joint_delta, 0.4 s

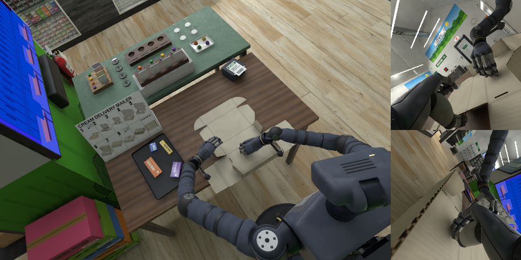R joints 30 26 -52 90 66 -43 -62, 516 -5 817, 37 19 -91, 1 98 20, 0, tips 12 41 123, 20 54 125, 4 56 126, -13 56 122, -28 58 110. L joints 73 33 -123 56 32 51 39, 612 123 867, 27 -59 -76, -16 76 -64, 64, tips 15 -7 124, 21 -86 125, 4 -86 125, -13 -87 122, -27 -89 109. Torso joints 750. Base. Camera 67 301 2111, 50 -9 -86, -49 -85 -19

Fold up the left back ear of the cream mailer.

R499492495473510503482508t506492503i501502501m500500500r500500500 L530437474489497501531498t501498501i501500500m500501500r500501500l500500500 T499 B500500500
